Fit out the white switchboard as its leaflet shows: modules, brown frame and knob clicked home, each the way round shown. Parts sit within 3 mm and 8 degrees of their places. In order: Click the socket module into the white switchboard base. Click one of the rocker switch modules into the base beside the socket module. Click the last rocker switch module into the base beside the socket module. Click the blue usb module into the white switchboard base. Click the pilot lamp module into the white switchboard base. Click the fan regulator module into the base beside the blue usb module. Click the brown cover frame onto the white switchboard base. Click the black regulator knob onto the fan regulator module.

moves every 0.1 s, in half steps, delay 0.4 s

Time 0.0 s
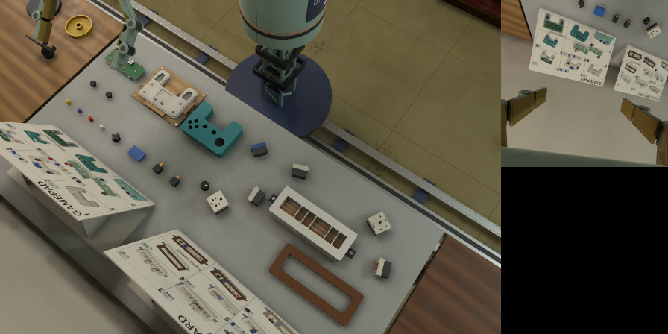C567 R409677388464553423591500458176e467519471

hold
R500496500
R500490500
R502482500
R504472499502498502500
R511474493504492502500
R520488486506488503500
R533516478508484501500
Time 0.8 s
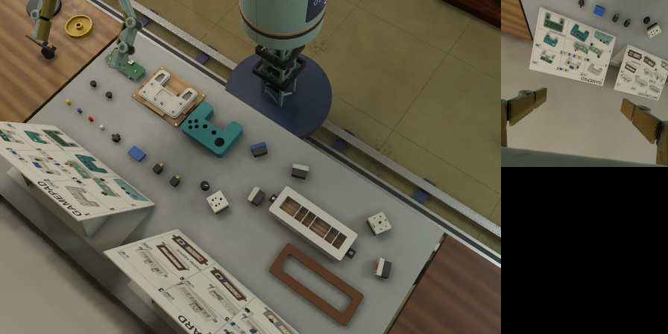C567 R409675388464553423591500458176e468518471

R549546468510478501460
R561570462512472500460
R568586458513470496460
R572594457515470494500
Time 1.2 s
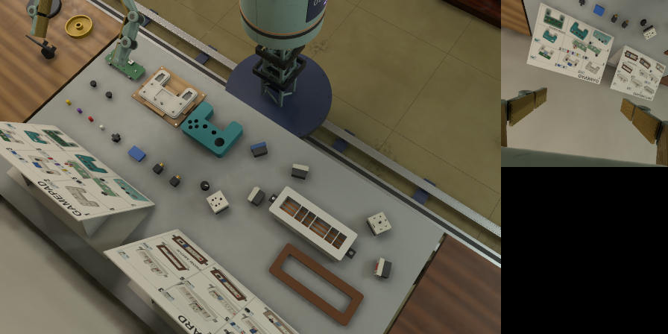C567 R412672386468555423593502463176e473515474

R570598457515470494460
R568600456515468496460
R568600458513468496460
R568602458513468496460
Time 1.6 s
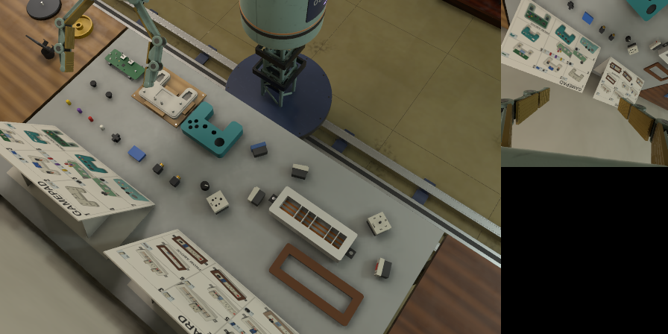C567 R425687378483562423598505481159e467520465

R566604458511468495460
R566604460511468495469
R564604460510468497500
R564604458510468499500
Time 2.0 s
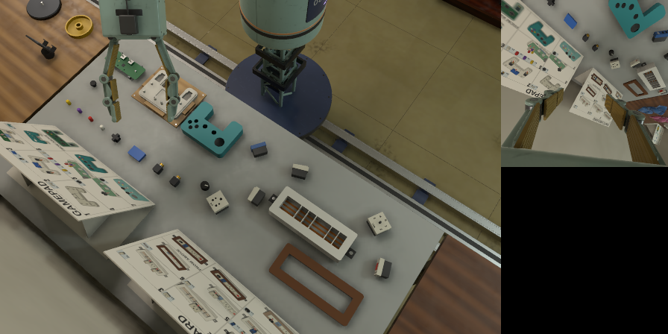C567 R439708369500569428600503503102e458532448

R562606458508468499500
R558600461506468501500
R551594466506470503500
R542578471504476502500
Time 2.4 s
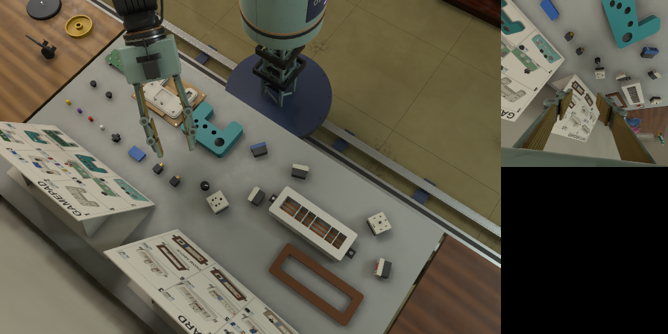C567 R453729360517574435597501526064e450547429

R531560478502484502500
R518540486502490500500
R509522493
R502508498
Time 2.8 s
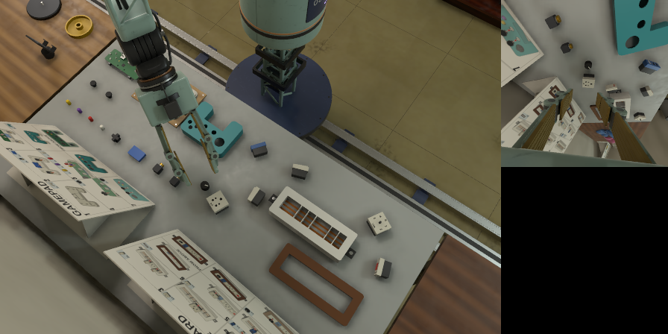C567 R464750352529578444588500547064e447565411

R500502500
hold
hold
hold
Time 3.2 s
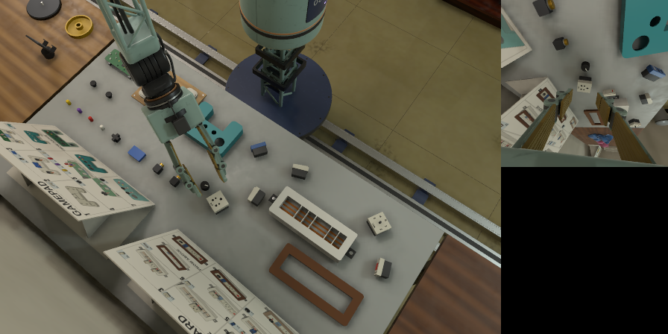C567 R468758349533578447585499552064e447574403

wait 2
R500504498
R503512492
R506524485
R511532477500498502500
R513536476
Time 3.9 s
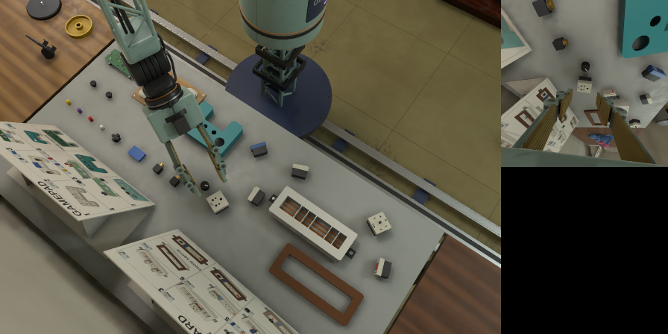C567 R468758349533578447585500552064e447574403

R516536474
R513532477
R510526483
R507516491
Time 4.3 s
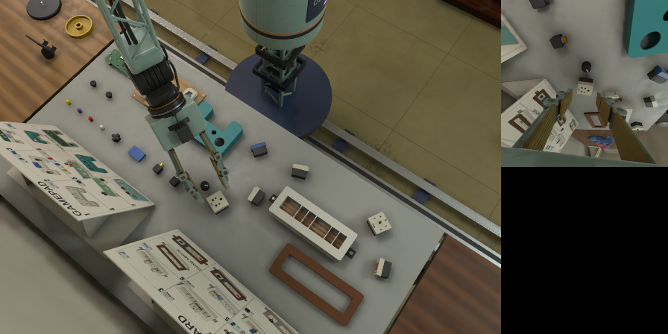C567 R469763346533578447585500553064e448578400

R503508494
hold
hold
hold
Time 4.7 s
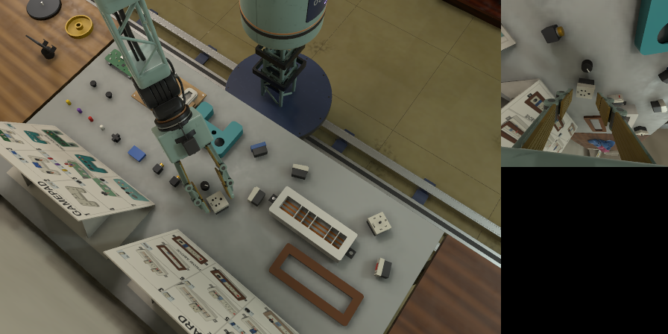C567 R472769342533579448585500553064e449585394

R500500500500500500472
hold
hold
hold
hold
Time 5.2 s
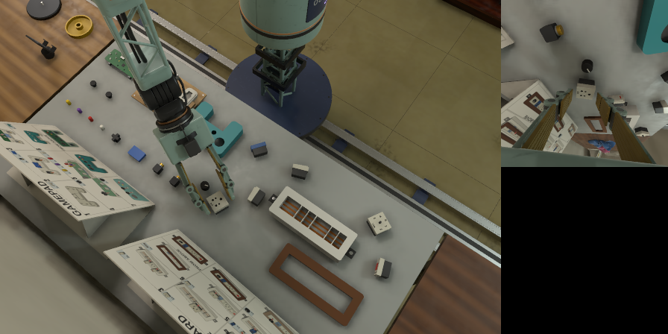C567 R472770341533578447585500553064e450586393

hold
hold
hold
R500494500
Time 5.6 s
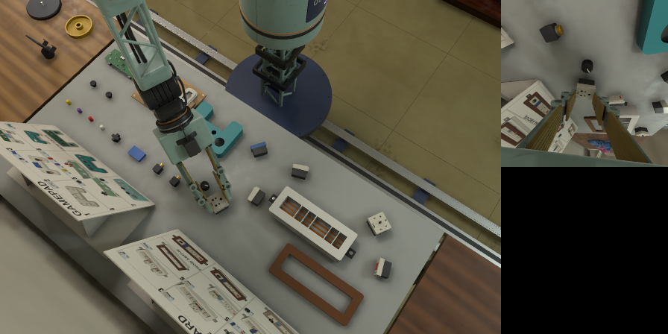C567 R472770341533579447585500553044e450586393

R502488498498498500500
R504476499496488503500
R509466495493476505500
R517460492489458509500
R526462489485442510500
R534468486482432512500
R542474485480428512500
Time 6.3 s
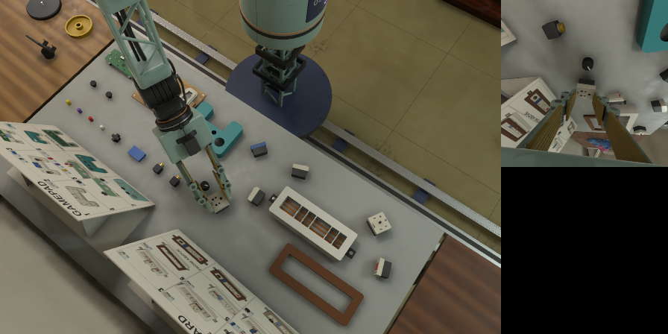C567 R473767341533578447583502556044e450584394

R549478482481426510500
R553482481481426508500
R555484481481426506500
R555488481481426504500
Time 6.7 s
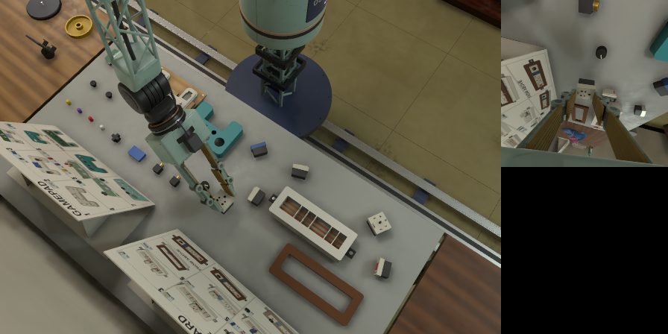C567 R477759339545577454556515581044e452579396

R555490481483426504500
R555490479485426504500
R559492479487426508500
R559494481488428513500
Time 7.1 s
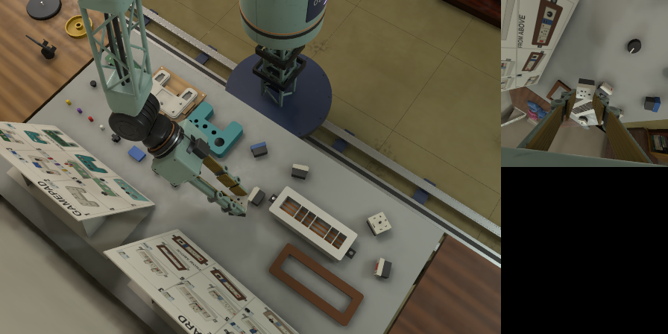C567 R488755335560575473505530595044e458580391

R559494481490428515500
R559494479492426517500
R561496480493426519500
R563498482493426521500
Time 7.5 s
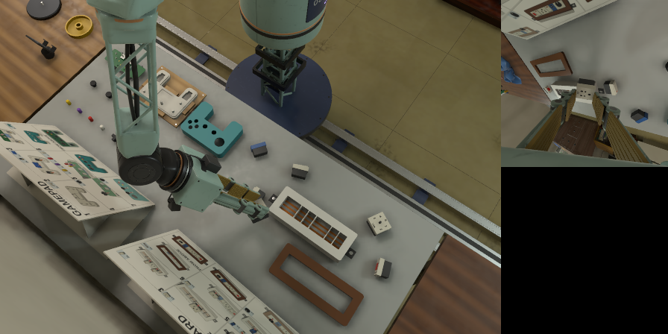C567 R500753331565576499454539580044e469585383

R563498482495428522500
R563500484499428524500
R563504484501426524500
R562506486503426527500
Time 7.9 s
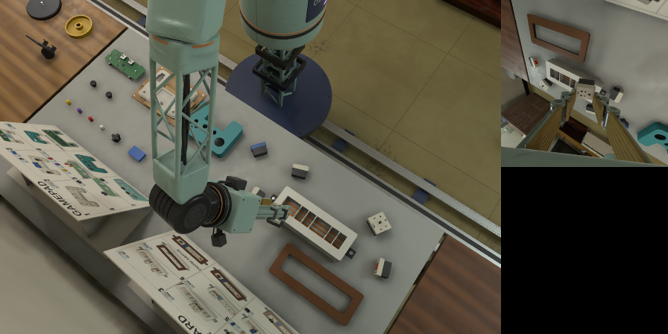C567 R512752327549583525417536542044e490587374

R560508490504428529500
R558512489506428529500
R554516491508428529500
R549522494510432530500
